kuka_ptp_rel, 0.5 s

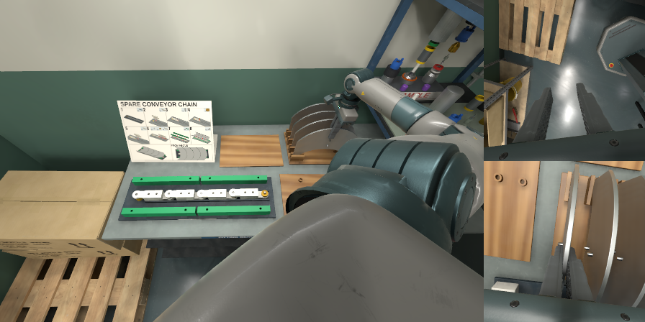R joints -35 60 37 89 -114 88 114, 290 -756 190, 0 0 -100, 74 -68 0, 6. L joints 157 51 -116 127 -44 104 47, 339 306 694, -5 22 -97, -34 -92 -19, 40. Torso joints 896. Base. Head -43 54. Camera 106 -51 851, 43 -40 -81, -68 -73 0

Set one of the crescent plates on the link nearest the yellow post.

R: PTP_REL {A1 -1.70, A2 0.51, A3 3.75, A4 2.22, A5 0.84, A6 2.78, A7 0.83}
R: GRIP(0.4)
L: PTP_REL {A1 0.10, A2 0.33, A3 -0.03, A4 0.13, A5 -0.06, A6 0.12, A7 -0.07}
